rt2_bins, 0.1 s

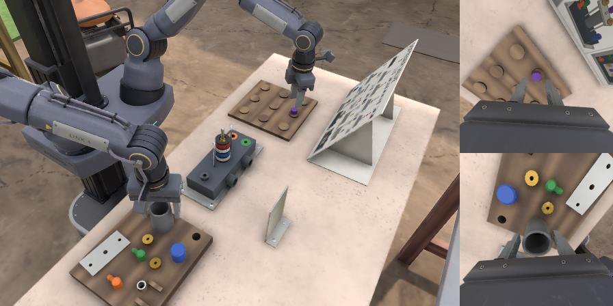R 501 -256 83, 0 -1 -100, -86 -51 0, 66. L 581 320 74, 0 0 -100, 71 -70 0, 37. Base. Camera 890 -570 806, -36 57 -73, 84 54 1

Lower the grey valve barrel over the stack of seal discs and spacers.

0 128 128 128 128 128 128 101 128 128 127 128 128 128 169 128 128 128
